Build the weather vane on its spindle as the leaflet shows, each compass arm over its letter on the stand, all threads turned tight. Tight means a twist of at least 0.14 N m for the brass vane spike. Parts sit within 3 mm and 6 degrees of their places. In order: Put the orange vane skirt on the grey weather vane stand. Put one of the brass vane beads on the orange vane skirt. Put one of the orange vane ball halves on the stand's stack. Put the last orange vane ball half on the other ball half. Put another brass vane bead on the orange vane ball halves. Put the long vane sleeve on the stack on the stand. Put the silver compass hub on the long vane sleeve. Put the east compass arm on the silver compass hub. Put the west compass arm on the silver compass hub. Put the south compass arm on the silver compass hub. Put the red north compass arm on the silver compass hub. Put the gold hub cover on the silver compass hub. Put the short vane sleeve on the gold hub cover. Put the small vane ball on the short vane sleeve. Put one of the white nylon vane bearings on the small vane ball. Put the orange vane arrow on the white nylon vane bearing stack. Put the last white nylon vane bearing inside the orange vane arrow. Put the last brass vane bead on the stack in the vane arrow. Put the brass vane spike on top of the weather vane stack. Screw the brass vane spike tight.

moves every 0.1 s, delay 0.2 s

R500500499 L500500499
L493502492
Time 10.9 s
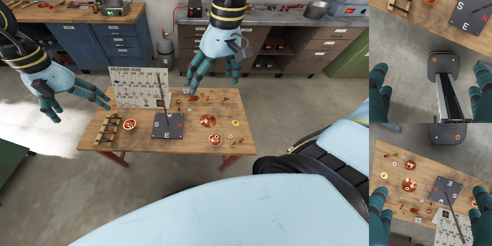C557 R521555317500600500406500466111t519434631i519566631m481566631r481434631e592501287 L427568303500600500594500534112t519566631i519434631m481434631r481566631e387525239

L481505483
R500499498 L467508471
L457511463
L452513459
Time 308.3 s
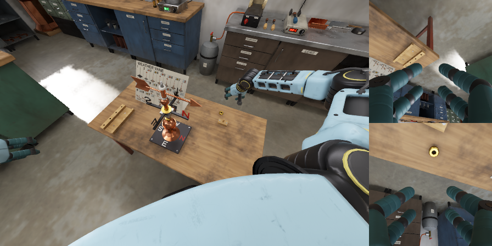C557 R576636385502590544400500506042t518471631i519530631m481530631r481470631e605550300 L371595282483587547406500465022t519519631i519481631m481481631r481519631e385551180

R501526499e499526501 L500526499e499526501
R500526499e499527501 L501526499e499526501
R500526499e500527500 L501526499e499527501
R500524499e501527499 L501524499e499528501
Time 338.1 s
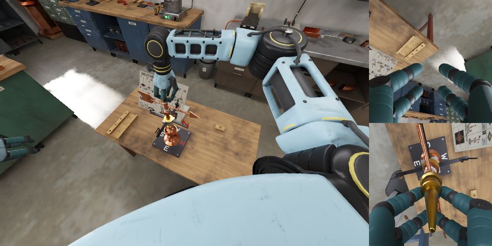C557 R483597342500600500570500571016t518485631i519518631m481506628r481495628e556538321 L371594282483587547406500465022t519519631i519481631m481481631r481519631e385551180

Rt500499500i500501500m500501500r500499500
R503500502501489500500t500496500i500503500m500503500r500497500
R509500504501458501500t500494500i500504500m500505500r500495500
R513499505500439501500t501491500i500506499m500512502r500488502e510504501
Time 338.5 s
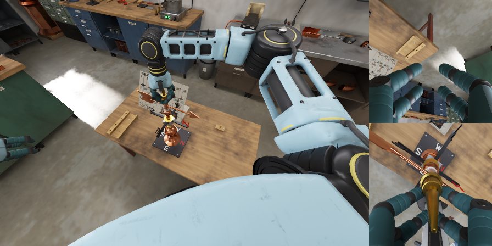C557 R479597340501600500599500515018t517485631i519520632m481507628r481494628e553538321 L371594282483587547406500465022t519519631i519481631m481481631r481519631e385551181

R513499506500433500500i500506499m500513502r500487502e509501500
R511499507500432500500t501497500i500501499m500511502r500488502e506501500
R508499509500431500500i500498500m500507502e503502500
R506499512500431500500m500504501r500496501
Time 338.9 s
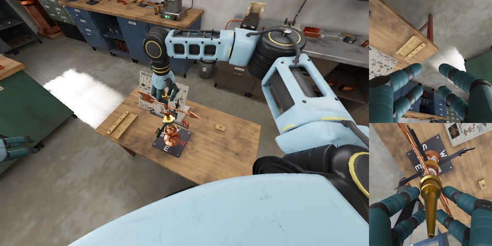C557 R483597342500600500564500577034t518476631i519526631m481518630r481483630e557538320 L371594282483587547406500465022t519519631i519481631m481481631r481519631e385551179

R504500513500431500500
R501500513500431500500r500498501
R498500512500431500500e491502500
R495499511500431500500
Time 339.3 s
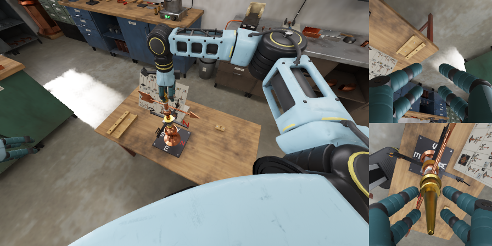C557 R485597346500600500495500600031t519476631i519524631m481522631r481478631e558540321 L371594282483587547406500465022t519519631i519481631m481481631r481519631e385551180

R493499509501432500500
R491499506501432500500
R490500504501431500500
R489500502500431500500e483501499
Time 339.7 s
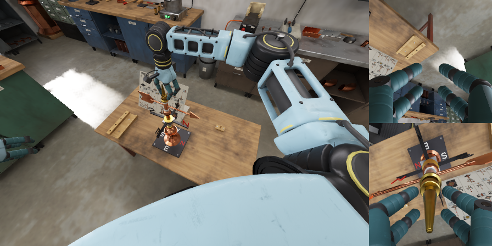C557 R483597350500600500421500562031t519476631i519524631m481523631r481476631e554541320 L371594282483587547406500465022t519519631i519481631m481481631r481519631e385551179

R489500500500431500500e486500498
R489499497500432500500e487501498
R490499494500432500500e489500498
R491499491500431500500
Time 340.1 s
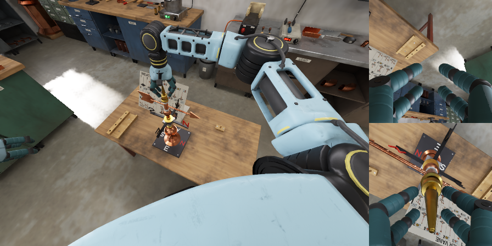C557 R479597351500600500402500481031t519476631i519523631m481523631r481476631e549542320 L371594282483587547406500465022t519519631i519481631m481481631r481519631e385551179

R493499490501431501500
R495500488500431501500
R498500487500432500500e499502500
R500500486500432500500e502500500
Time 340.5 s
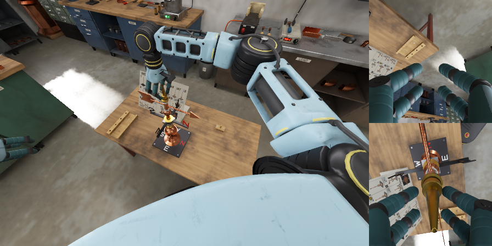C557 R475597349500600500450500414031t519476631i519523631m481523631r481476631e546542320 L371594282483587547406500465022t519519631i519481631m481481631r481519631e386551179

R503499486500432500500t500505500i500495500m500496500r500505500e503500501
R506499487500431500500e507500501
R508499489500435500500t500505500i500499500m500496500r500505500e509502501
R507500493500455500500t500505500i500501500m500496500r500505500e505502501
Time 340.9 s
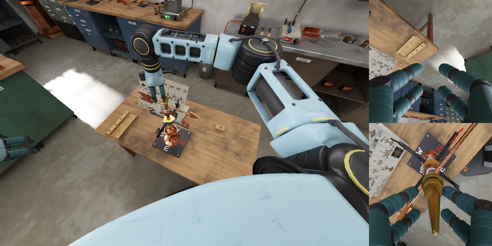C557 R474597344500600500542500409028t519479631i519523631m481522631r481478631e548543320 L371594282483587547406500465022t519519631i519481631m481481631r481519631e386551179

R504500496500478500500t500505500m500496501r500505500e503501500
Rm500496501
R501500499t500501500i500497500m500499500r500501500
Rt500505498i500490497m500494497r500507497
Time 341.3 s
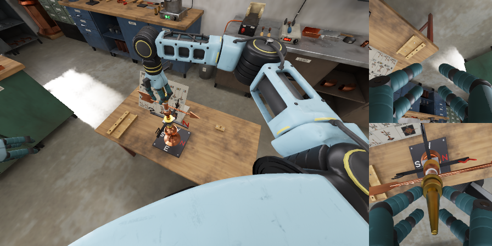C557 R475597342500600500580500440023t519483631i519523631m481518631r481483631e549543320 L371594282483587547406500465022t519519631i519481631m481481631r481519631e385551180

R502499499500504500500t500506497i500487496m500492496r500509496
R499500502500523500500
R497500506500545500500t500508498i500488497m500494498r500507498
R496499510500561500500t500508498m500496499e490497498
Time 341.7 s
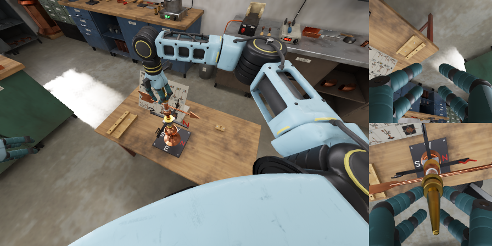C557 R476597342500600500580500440020t519485631i519521631m481513629r481489629e550543320 L371594282483587547406500465022t519519631i519481631m481481631r481519631e386551179

R498499512500567501500t500510497i500486496m500495499r500505499
R500499512500568501500t500511495i500483494m500493497r500506497
R503499512501568500500t500512495i500481493m500492496r500508496
R505499511500568500500t500512495i500479492m500491495r500509495e498499499
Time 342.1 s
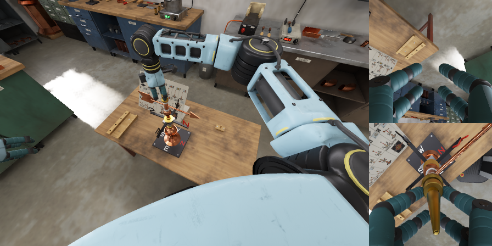C557 R474597345500600500528500404019t518486631i519521631m481508628r481494628e547543320 L371594282483587547406500465022t519519631i519481631m481481631r481519631e386551179

R508499510500568500500t500513494i500477490m500489494r500511494e500498500
R510499508500568500500t500514494i500476490m500488494e504496500
R511499507501567500500t500515494r500512494
R513499504501567500500
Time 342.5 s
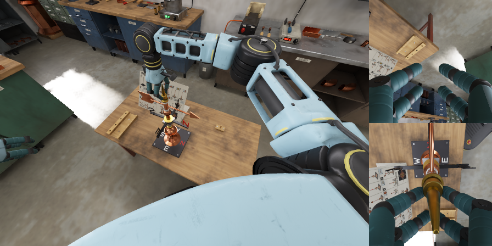C557 R475597349500600500446500416017t518486630i519520631m481507627r481495627e546543320 L371594282483587547406500465022t519519631i519481631m481481631r481519631e385551179

R513499502500568500500
R514499499500568500500e511499501
R513499497500568500500e513496500
R512499494500568500500e513496500
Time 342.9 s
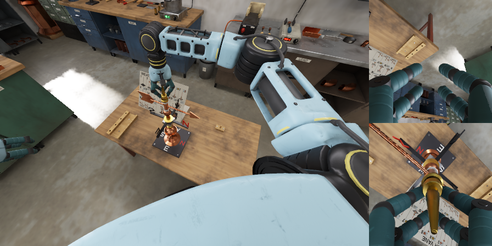C557 R479597351500600500400500494017t518486631i519519631m481506627r481495627e550542320 L371594282483587547406500465022t519519631i519481631m481481631r481519631e385551179

R511499491500568500500t501514494i500479491r500511494e513498500
R509499490500568500500e510496500
R506499488500568501500i499480492m500490495r500510495
R504499487500568501500
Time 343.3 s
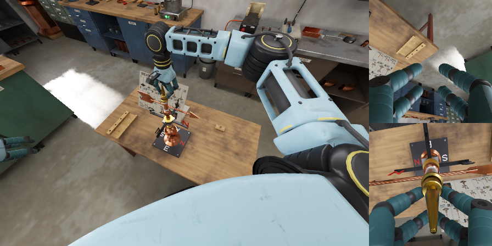C557 R483597350500600501422500562016t518486631i519519631m481507627r481495627e554541321 L371594282483587547406500465022t519519631i519481631m481481631r481519631e385551179

R501500487500568501500
R498499488500568500500i499479492m500489495r500511494e502496499
R495499488500568500500e498494499
R493499490500568500500e496495499 L500500500
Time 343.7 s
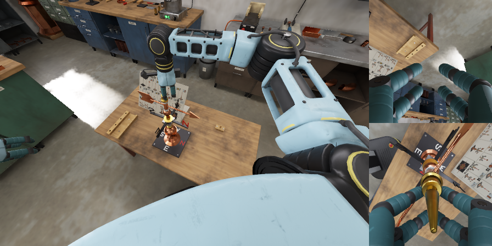C557 R485597346500600501494499600017t519485631i519518631m481507627r481495627e557540321 L371594282483587547406500465022t519519631i519481631m481481631r481519631e385551180

R491500492500568501500e492497500
R489500494500569501500e492495499
R489499496500565501500t500511496i500485494m500492496r500508496
R491499499500549500500t500504499i500495499m500497499r500503499
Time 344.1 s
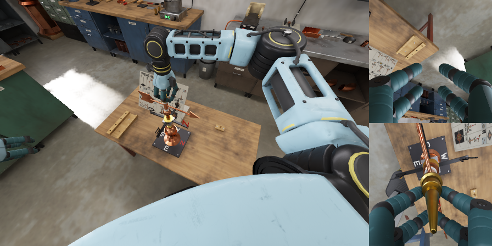C557 R483597342500600500571500571017t519485631i519518631m481507628r481495627e556539321 L371594282483587547406500465022t519519631i519481631m481481631r481519631e385551180

Rt500499500i500501500m500501500r500499500
R503500502501490500500t500496500i500503500m500503500r500497500
R510500503501459500500t500494500i500504499m500505500r500495500
R513500504500439500500t501492500i500506499m500511502r500487502
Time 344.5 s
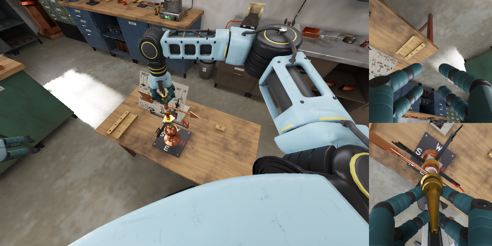C557 R479597340500600500599500515019t518485631i519521632m481507628r481494628e553538321 L371594282483587547406500465022t519519631i519481631m481481631r481519631e385551180

R513500506500433500500m500512502r500486502e507503501
R511499508500432500500t500497500i500501500m500511502r500488502e507502500
R509499509500432500500i500498500m500507502r500492502e504501500
R506499511500431500500e501503500
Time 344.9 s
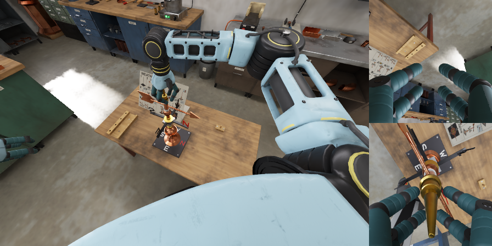C557 R483597342500600500572500569033t519477631i519526631m481516629r481485629e557539320 L371594282483587547406500465022t519519631i519481631m481481631r481519631e385551179

R503499512500431500500i500498500m500502501e498503500
R501500512500432500500
R499500512500432500500m500501500
R496500511500432500500
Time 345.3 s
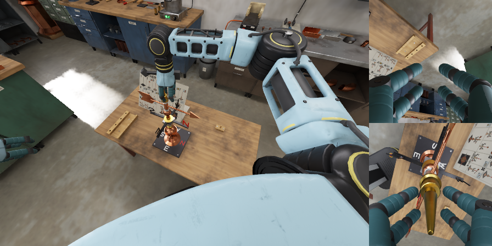C557 R485597346500600501495499600032t518476631i519524631m481523631r481477631e558540320 L371594282483587547406500465022t519519631i519481631m481481631r481519631e385551179

R493499509500432500500e485502500
R491500506500432500500e483501500
R490500504501432500500e483501500
R489500502501431500500e484501499
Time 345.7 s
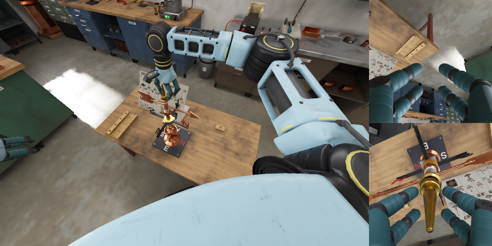C557 R482597350500600500416500554031t518476631i519524631m481524631r481477631e553541320 L371594282483587547406500465022t519519631i519481631m481481631r481519631e385551179

R489499500501431500500
R489499498500432500500
R490499494500432500500
R491500492500432500500e492501498
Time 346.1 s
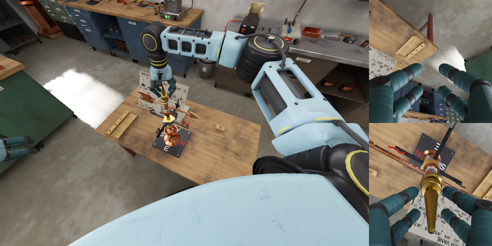C557 R478597351500600500404500472031t518476631i519524631m481524631r481477631e548542320 L371594282483587547406500465022t519519631i519481631m481481631r481519631e385551179

R493499490501432500500e495501499
R495499488500432500500e497500499
R497499487500432500500e498501500
R500500486500432500500e503500500
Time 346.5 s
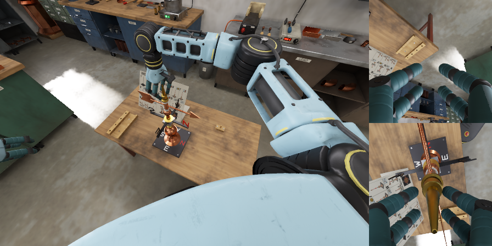C557 R475597349500600500448500415031t518476631i519524631m481524631r481477631e546542320 L371594282483587547406500465022t519519631i519481631m481481631r481519631e386551179

R503500486500432500500t500505500i500495500m500495500r500505500e504501501
R505500487500432500500i500490500e506500501
R507499489499436500500t500505500i500494500m500495500r500505500
R506499493500455500500t500505500i500501500m500495500r500505500
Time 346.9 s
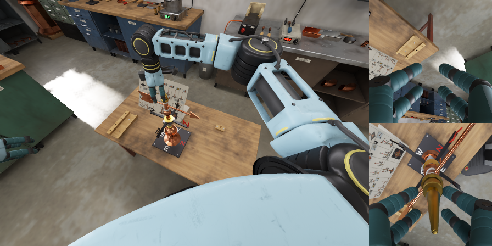C557 R474597345500600501529501404030t518477631i519523631m481523631r481478631e547543320 L371594282483587547406500465022t519519631i519481631m481481631r481519631e386551179

Rt500505500m500495500r500505500
Rt500501499i500494498m500497499r500503499
R502500499t500504498i500486496m500492497r500508497
Ri500484496m500492497r500508497
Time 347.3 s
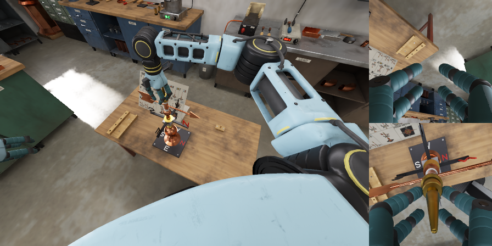C557 R475597342500600501578500437023t518483631i519522632m481517631r481484631e549543321 L371594282483587547406500465022t519519631i519481631m481481631r481519631e385551180

Rt500505498m500492497r500508497
R501500500500504500500t500508497i500484494m500492496r500508496
R498500504500523500500t500510497i500483494m500493497r500507497
R496500507500545500500t500511496i500481493m500493497r500507497
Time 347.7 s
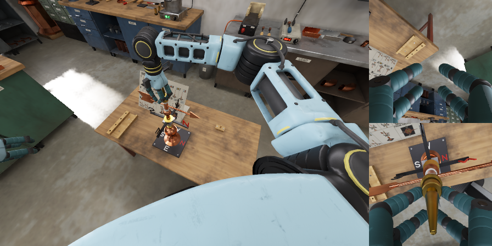C557 R475597342500600501578500438020t518483630i519519631m481509628r481491628e549543321 L371594282483587547406500465022t519519631i519481631m481481631r481519631e385551180

R496499510500560501500t500512496i500480493m500493497r500507497e490499499
R498499512500566501500t500513495i500477491m500491496r500509496e492499499
R500499513500567501500t501514495i500475490m500489495r500511495e494499499
R503500513500567500500i500474489e495499499
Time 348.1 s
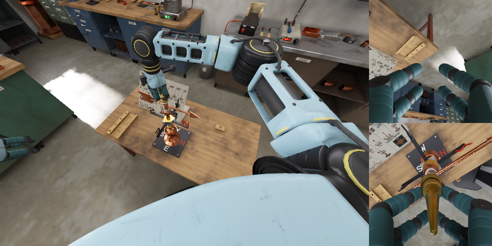C557 R474597344500600500544500410019t518484630i519519631m481506627r481494627e547543320 L371594282483587547406500465022t519519631i519481631m481481631r481519631e385551180

R505500512500567500500e498497499
R508499510501567500500
R510499509501567500500
R512499507501567500500
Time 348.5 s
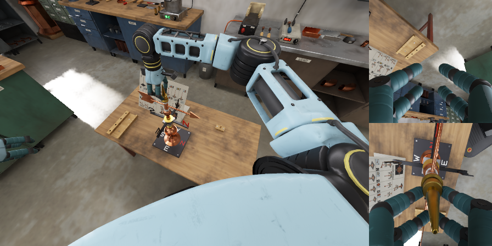C557 R474597348500600500463500407018t519485630i519519631m481506627r481495627e546543320 L371594282483587547406500465022t519519631i519481631m481481631r481519631e385551180

R514500505500567500500e508499501
R514500502500567500500e509498501
R515499499500568500500e511496501
R514499496500568500500e512498501
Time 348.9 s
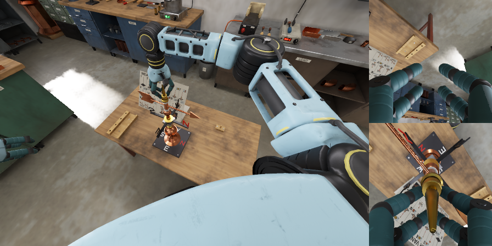C557 R478597351500600500406500465017t519485630i519518631m481506627r481495627e548542320 L371594282483587547406500465022t519519631i519481631m481481631r481519631e385551179

R513500494500567500500e514498500
R511500491500567500500e512498500
R509500489500567500500i501477490e510497500
R507499488500568500500e508497500
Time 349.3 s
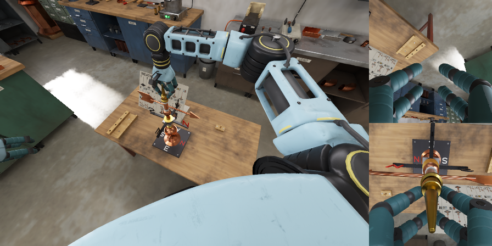C557 R482597350500600500411500546017t519484630i519518631m481506627r481495627e553541320 L371594282483587547406500465022t519519631i519481631m481481631r481519631e385551179

R504500487500568501500e507497500
R501500487500568501500e504498500
R499500487500567501500e501497500
R496500488500567500500e497498500
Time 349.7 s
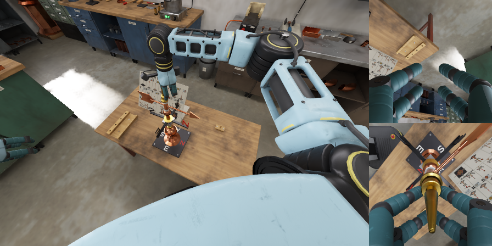C557 R485597346500600501486499599017t519484631i519518631m481506627r481495627e557540321 L371594282483587547406500465022t519519631i519481631m481481631r481519631e385551180

R493500489500567500500e494498500
R491500491500568500500e491498500
R489500493500568501500e491495499
R489500496500565501500t500510496i501482493m500492496r500508496
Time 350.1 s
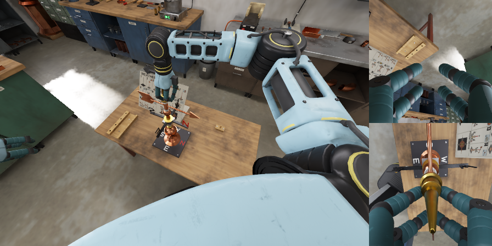C557 R484598342500600501555499584017t519484631i519518631m481506627r481495627e557539321 L371594282483587547406500465022t519519631i519481631m481481631r481519631e385551180

R491500499500548501500t500503499i500494498m500497499r500503499
R496499500500525500500t500499500i500501500m500501500r500499500
R502500501500490500500t500497500i500503500m500503500r500497500
R509500503500459500500t500495500i500504500m500505500r500495500
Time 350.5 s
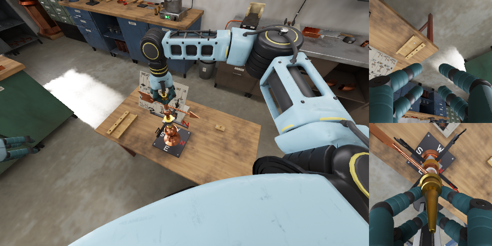C557 R480597340500600500598500522018t518484631i519518631m481506627r481494628e554538321 L371594282483587547406500465022t519519631i519481631m481481631r481519631e385551180

R512500505500440500500t500492500i500505499m500511502r500488502e510503500
R513499506500433500500t500495500i500505499m500512503r500487503e509501500
R511499507500432500500i500501500m500511503r500488503
R508499509500432500500i500499500m500507502
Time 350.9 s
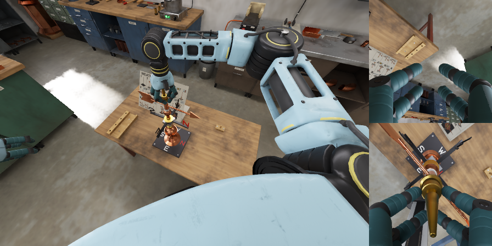C557 R482597341500600500585500552028t518479631i519523632m481511628r481489628e556539320 L371594282483587547406500465022t519519631i519481631m481481631r481519631e385551179

R506500511500432500500m500505501
R504500512500432500500r500497500e498502500
R501500513500432500500
R498499512500432500500
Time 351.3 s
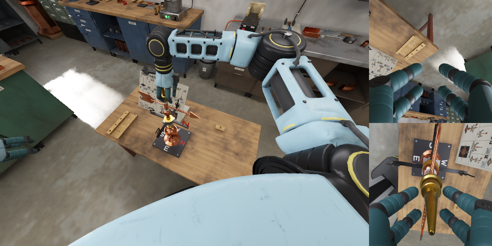C557 R484597344500600500518500598032t518476631i519524631m481522631r481478631e558540321 L371594282483587547406500465022t519519631i519481631m481481631r481519631e385551180

R496499510500433500500
R494499509500432500500e486501500
R492500507500432500500
R490500505501432500500
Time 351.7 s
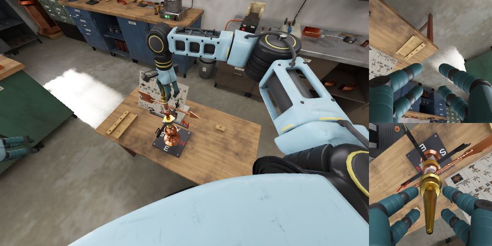C557 R484597349500600500438500579031t518476631i519524631m481523631r481476631e555541320 L371594282483587547406500465022t519519631i519481631m481481631r481519631e385551179

R489500502501432500500
R489499500500432500500
R489499498500433500500e487501498
R489499495500433501500e487499499
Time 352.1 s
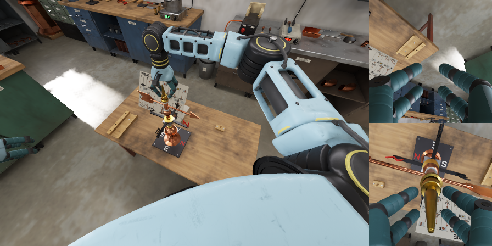C557 R480597351500600500400500506031t518476631i519524631m481523631r481476631e550542320 L371594282483587547406500465022t519519631i519481631m481481631r481519631e385551179

R491500492500432501500e491500499
R493500490500432500500e493502499
R495500488501432500500e497500499
R497499487501433500500
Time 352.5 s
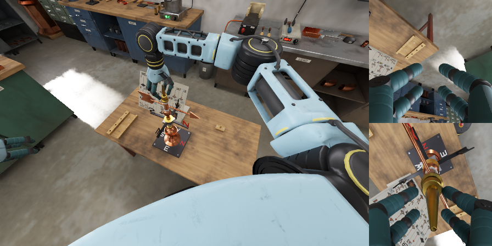C557 R475598350500600500437500422031t518476631i519524631m481523631r481476631e546543320 L371594282483587547406500465022t519519631i519481631m481481631r481519631e386551179

R499499486500432500500
R502499487500432500500t500505500i500495500m500495500r500505500
R505500487500432500500t500510500r500510500e507500501
R507500488500437500500t500507500i500495500m500495500
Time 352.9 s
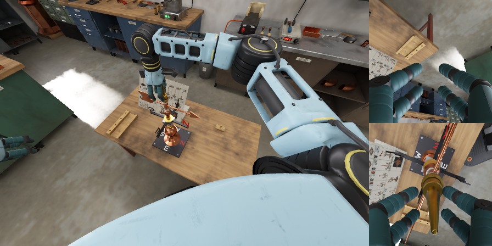C557 R474597346500600501505501400031t518476631i519524631m481523631r481476631e546542320 L371593282483587547406500465022t519519631i519481631m481481631r481519631e385551179

R507499492500456500500i500500499m500495500r500504500
R505500497499478500500t500499500m500495500r500503500
R502500499t500503499i500494498m500496499r500504499
Rt500509497i500484495m500489495r500512495
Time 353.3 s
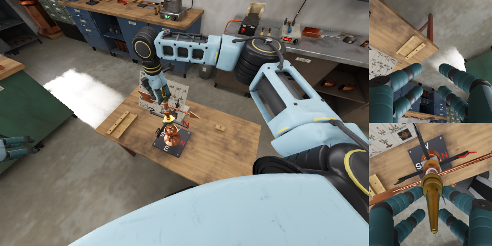C557 R475597342500600501572501431022t518483631i519521632m481518631r481485631e549543320 L371594282483587547406500465022t519519631i519481631m481481631r481519631e385551180

Rt500514494i500476491m500482491r500519491
Rt500514494i500475490m500482491r500518491
Rt500514494m500488494r500512494
R500499501500512500500
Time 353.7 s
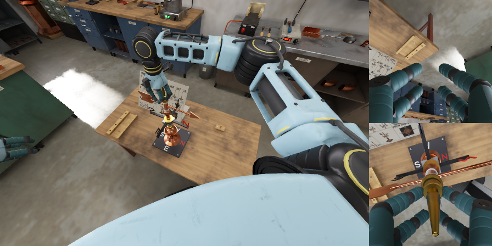C557 R475597342500600500576500436019t518485630i519520631m481508628r481494627e549543320 L371594282483587547406500465022t519519631i519481631m481481631r481519631e385551179

R498499505501535500500
R497499508501554500500t500511496i500479492m500493497r500507497
R497499511501564500500t500513495i500477491m500491496r500509496e492498498
R499499512500566500500t500514495i500476490m500489495r500510495e493497498
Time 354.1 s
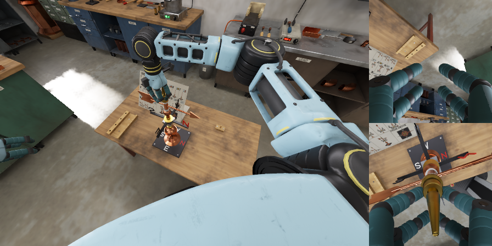C557 R475597342500600500565500424018t518485630i519520631m481507627r481495627e548543320 L371594282483587547406500465022t519519631i519481631m481481631r481519631e385551179

R502499512500567501500e496496499
R504499512500567501500
R507499511501567500500
R509499509501567500500
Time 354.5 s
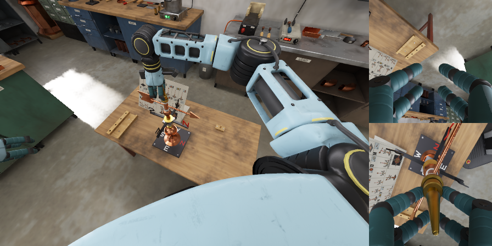C557 R474598347500600500490500400018t518485630i519520631m481507627r481495627e546543320 L371594282483587547406500465022t519519631i519481631m481481631r481519631e385551179

R510499507500567500500e504499501
R512499506500567500500e506498501
R513499503500567500500e508496501
R513499501500567500500e510498501
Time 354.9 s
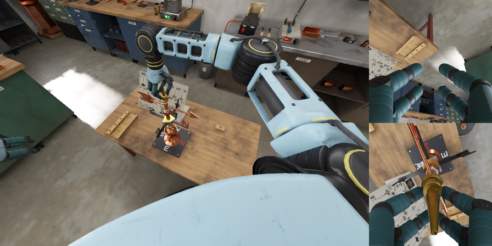C557 R476598350500600500420500440018t518485631i519520631m481507627r481495627e547543320 L371594282483587547406500465022t519519631i519481631m481481631r481519631e385551180

R514499497500567500500e513499501
R513499494500567500500e512499501
R512499492500567500500e514497500
R510499490500567500500e511496500
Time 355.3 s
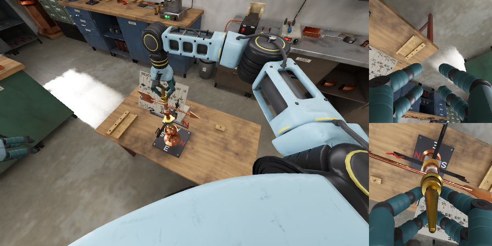C557 R481597351500600500402500519016t518485631i519518630m481507627r481495627e551542320 L371594282483587547406500465022t519519631i519481631m481481631r481519631e385551179

R508499489500567500500e509496500
R505499488500567501500e508497500
R502499487500567501500e506499500
R500500487500567501500e503498500
